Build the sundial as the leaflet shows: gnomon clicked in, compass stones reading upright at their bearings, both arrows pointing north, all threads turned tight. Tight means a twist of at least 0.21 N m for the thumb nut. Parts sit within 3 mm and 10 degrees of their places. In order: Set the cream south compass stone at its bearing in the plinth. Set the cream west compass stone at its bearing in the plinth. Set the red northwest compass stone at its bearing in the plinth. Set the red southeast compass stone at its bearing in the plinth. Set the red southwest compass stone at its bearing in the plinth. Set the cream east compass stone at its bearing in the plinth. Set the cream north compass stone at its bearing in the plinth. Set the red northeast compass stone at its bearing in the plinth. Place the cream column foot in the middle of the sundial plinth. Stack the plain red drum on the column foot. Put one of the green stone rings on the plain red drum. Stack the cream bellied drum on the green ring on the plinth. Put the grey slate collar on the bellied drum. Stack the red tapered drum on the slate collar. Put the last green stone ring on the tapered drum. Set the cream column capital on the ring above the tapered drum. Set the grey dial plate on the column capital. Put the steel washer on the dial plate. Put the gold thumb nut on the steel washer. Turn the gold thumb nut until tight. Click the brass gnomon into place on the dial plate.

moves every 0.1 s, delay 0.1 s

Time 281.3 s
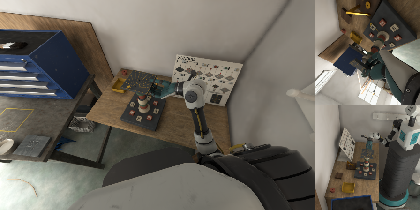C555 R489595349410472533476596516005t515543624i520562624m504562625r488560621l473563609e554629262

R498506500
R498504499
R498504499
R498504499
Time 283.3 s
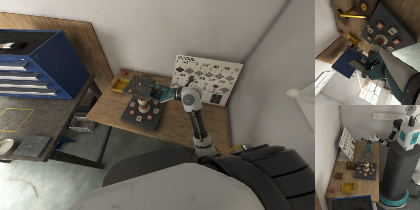C555 R489604349410472533476596515005t515542624i521562624m504562625r487561620l473563609e554630258

R500499499500500500500t500497500i500504500m500503500r500504500l500504500
Rt500496499i500505500m500505500r500505500l500506500
R499500500t500485500i500511501m500509500r500507501l500506500
Rt500485500i500506501m500504500r500504501
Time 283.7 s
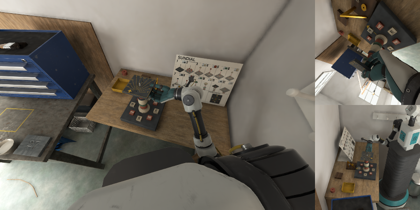C555 R489604349410472533476596515018t515535624i521569624m504568625r487566621l473569609e554630258

R500499499t500490500i500501501r500503501
R507497499t500497500i500496500
R518496500501500499500l499501501
R530493512507499492500i500498500
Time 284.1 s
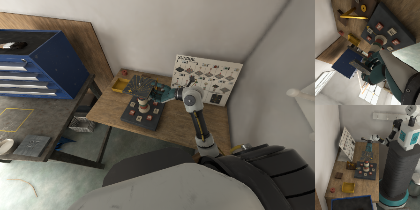C555 R491604349410472533476596515029t515525624i521569625m504569625r487569622l473570609e557629258

R536490525513498485500
R533486538519497479500
R526485544521497475500
R520485545522495472500
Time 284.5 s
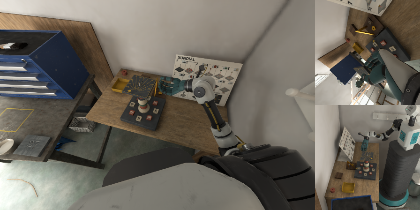C555 R504601359404487526496594533028t515525624i521568625m504569625r487569622l472571610e575620267

R516485543520494470500
R516485540518493470500
R518484538517492469500
R521485536515490469500
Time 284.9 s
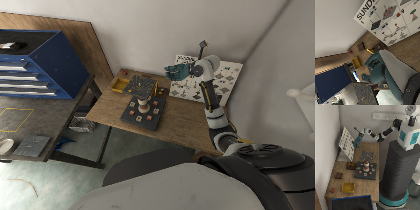C555 R512597376404520518527577558028t515525624i521568625m504569625r487569622l472571610e567616285

R524485534512489468500
R527484533509487468500
R529483532507485468500
R534483531505483469500
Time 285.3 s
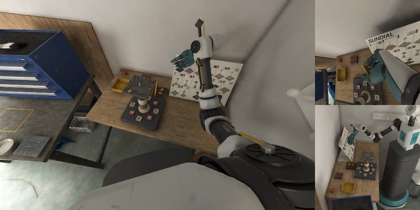C555 R524592390418557508543551574028t515525624i521568625m504569625r487569622l472571610e556606302

R539484530502481470500
R543484527499481473500
R544485525497481477500
R543486523497484482500
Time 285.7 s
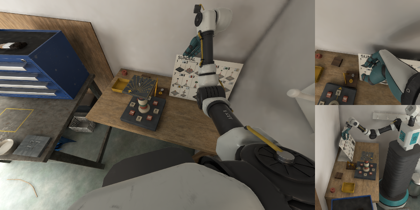C555 R544587402449585489536533587028t515525624i521568625m504569625r487569622l472571610e550582319

R539488520497487486500
R531490515498492491500
R521493509
R510496504
